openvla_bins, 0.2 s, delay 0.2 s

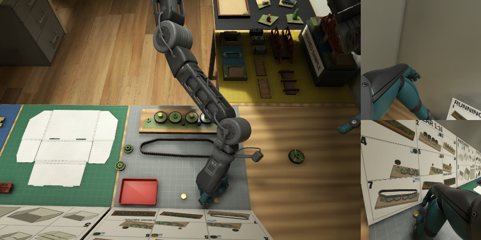R 106 231 705, 18 73 65, -79 51 -35, 14, tips 17 27 106, 18 68 108, 6 44 74, -10 40 66. L 343 48 402, -50 83 25, -65 -55 52, 96, tips 15 12 123, 21 -106 124, 4 -106 125, -13 -107 122. Base. Camera 748, -2 -52 -86

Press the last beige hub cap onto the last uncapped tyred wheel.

128 128 128 128 128 128 37 128 128 128 128 128 128 128 128 128 128 128 128 128 128 128 128 128 128 255 128 128 128 128 128 128 128 128 128 128 128 128 128 128 128
